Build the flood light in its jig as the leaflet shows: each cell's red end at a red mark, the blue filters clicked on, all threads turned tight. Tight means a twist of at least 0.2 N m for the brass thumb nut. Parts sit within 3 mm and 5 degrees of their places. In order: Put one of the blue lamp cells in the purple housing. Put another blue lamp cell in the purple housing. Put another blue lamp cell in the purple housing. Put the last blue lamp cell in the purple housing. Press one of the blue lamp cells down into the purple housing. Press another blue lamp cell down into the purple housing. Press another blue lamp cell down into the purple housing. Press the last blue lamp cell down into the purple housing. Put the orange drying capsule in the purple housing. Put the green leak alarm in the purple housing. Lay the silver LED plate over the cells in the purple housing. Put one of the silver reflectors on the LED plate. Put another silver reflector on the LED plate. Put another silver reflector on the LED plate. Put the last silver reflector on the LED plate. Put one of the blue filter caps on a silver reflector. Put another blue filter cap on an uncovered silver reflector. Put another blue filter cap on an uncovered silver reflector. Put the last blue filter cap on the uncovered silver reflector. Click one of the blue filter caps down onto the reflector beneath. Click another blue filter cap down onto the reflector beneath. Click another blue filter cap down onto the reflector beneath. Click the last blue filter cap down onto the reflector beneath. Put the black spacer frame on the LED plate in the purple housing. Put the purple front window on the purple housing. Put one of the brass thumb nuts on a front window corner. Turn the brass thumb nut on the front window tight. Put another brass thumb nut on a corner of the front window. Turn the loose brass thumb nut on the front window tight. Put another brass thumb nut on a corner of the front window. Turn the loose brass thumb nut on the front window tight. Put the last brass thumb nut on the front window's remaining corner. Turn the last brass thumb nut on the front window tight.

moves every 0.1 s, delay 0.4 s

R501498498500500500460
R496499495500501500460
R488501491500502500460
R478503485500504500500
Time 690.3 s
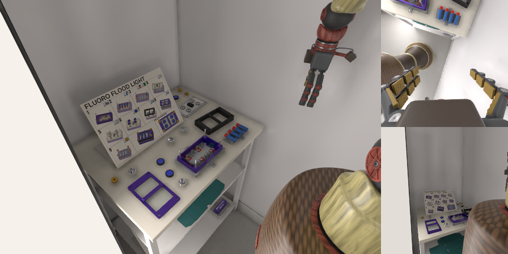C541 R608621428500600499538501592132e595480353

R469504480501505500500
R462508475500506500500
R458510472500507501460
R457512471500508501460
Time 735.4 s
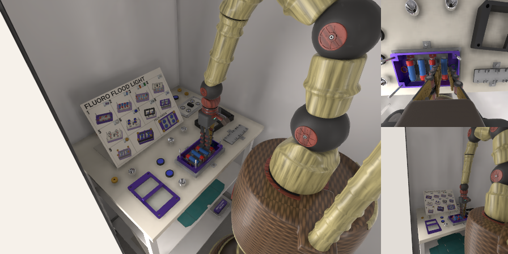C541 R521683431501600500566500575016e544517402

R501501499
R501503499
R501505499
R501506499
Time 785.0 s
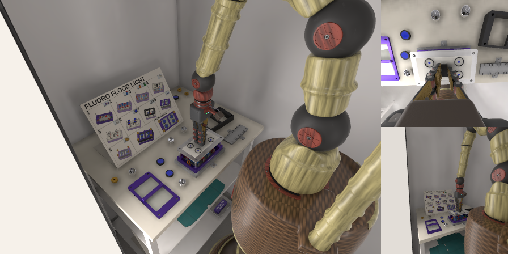C541 R513670421501600499566500575017e542505394

R501512499
R501510500
R501507499
R501504499
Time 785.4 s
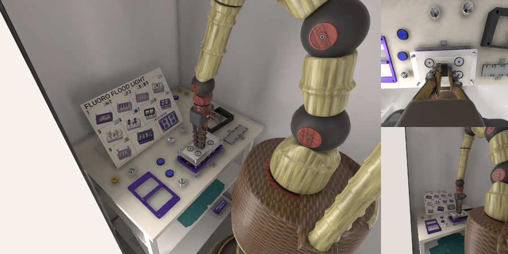C541 R513675421501600499566500575017e538508397

R501501499
hold
hold
R501499499500500500510
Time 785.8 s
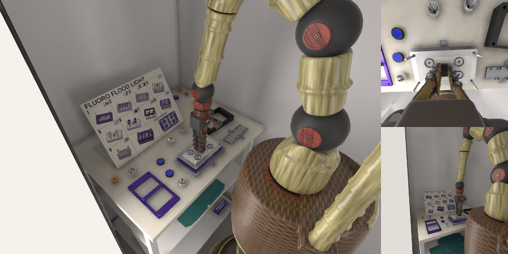C541 R513681421501600499566500575017e535512400

R501499499500500500508
R501498499
hold
hold
R500496500
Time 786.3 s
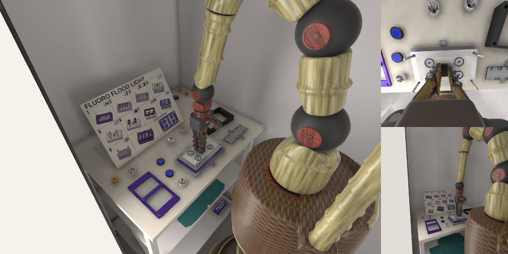C541 R513681421501600499566500575017e535512400

R499489501
R496482503500500500514
R484483510
R471488519
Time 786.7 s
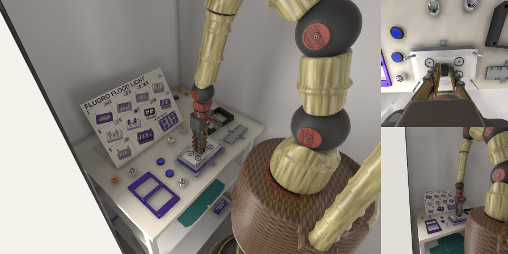C541 R513681421501600499566500575026e535512400

R460494527
R456499530
R457503529
R461506526
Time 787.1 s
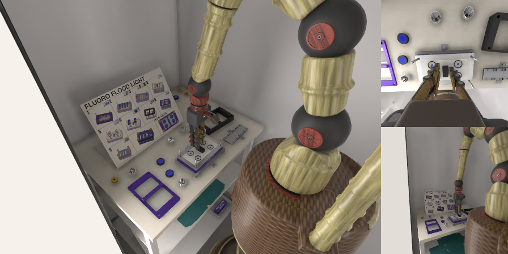C541 R508675424501600500566500575026e536509398

R468508522
R476509517
R484511510
R492512505
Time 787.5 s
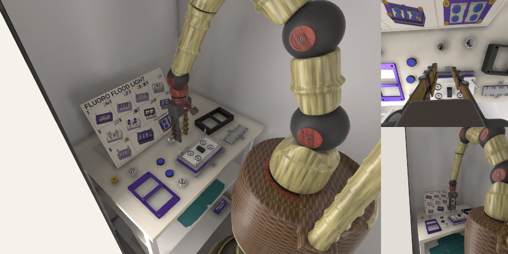C541 R489676436502600499566500575039e529515402

R498511501
R500508499
R500504499
R501501499
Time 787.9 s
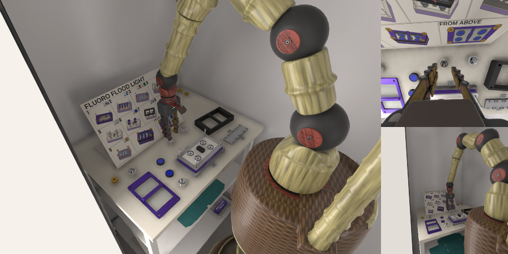C541 R479681443502600499566500575040e521522407

R501500499
hold
hold
hold
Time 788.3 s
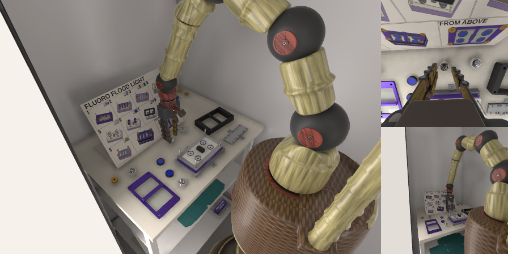C541 R479685443501600499566500575040e519525409

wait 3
R500504501
R499510502
R499512502
R500508501500500501482
R501504499
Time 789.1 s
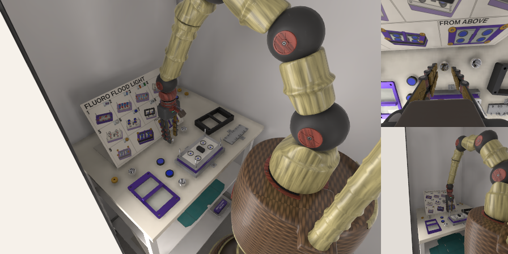C541 R479685443501600499566500575040e519526409

R501502498
hold
R501499499
hold
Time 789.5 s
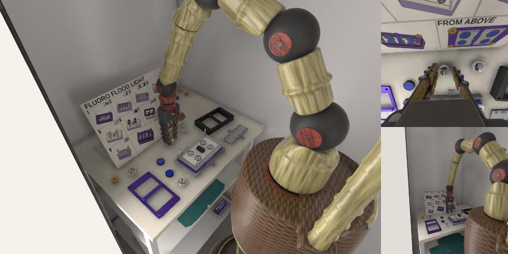C541 R478690444501600499566500575040e517529411

hold
hold
hold
R502489498500500500490
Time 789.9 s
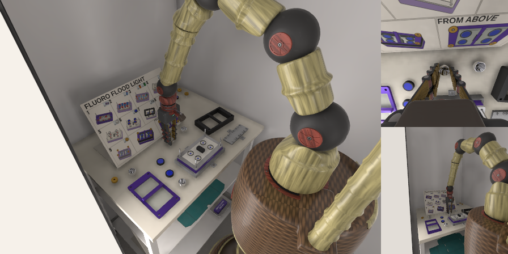C541 R478691444500600499566500575028e517530411

R504479495
R512472486500497500500
R521471475500495500500
R527471466500493500500
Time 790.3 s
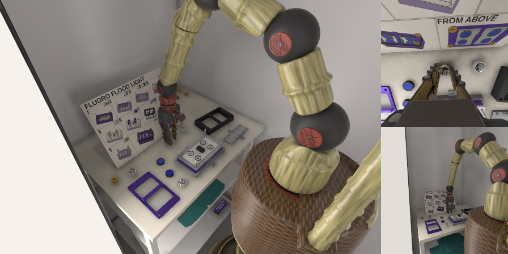C541 R478690444501600499566500575028e517530411

R530471462500492499500
R531474462500492499500
R531480463499492499500
R527493468499493499500
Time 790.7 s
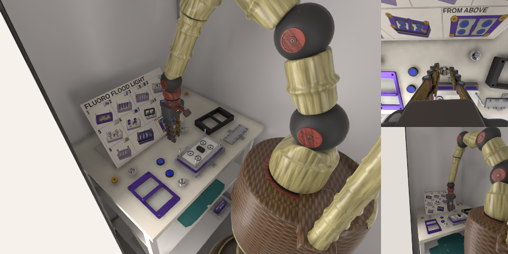C541 R485679437500600500562500578027e523521405

R520504476499495500500
R511513487
R504516496
R501513500
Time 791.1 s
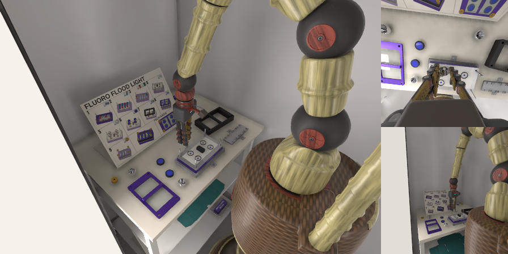C541 R498670421500600500552500585027e534508394

R501508501500499500500
R502504500
R502502499
hold
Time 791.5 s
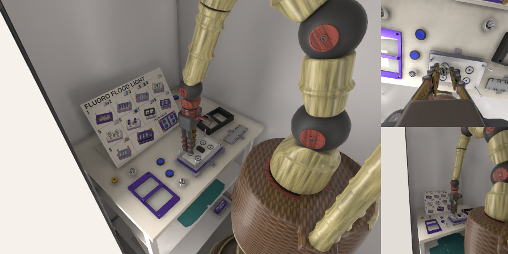C541 R502676416501600499550501587027e533509393

hold
hold
hold
hold
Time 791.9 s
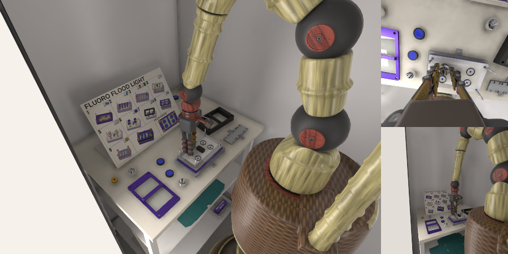C541 R502678417501600499549501587027e531511395

hold
R501500500
R501501500
R501502500
R501502500
R501502499
R501502499
hold
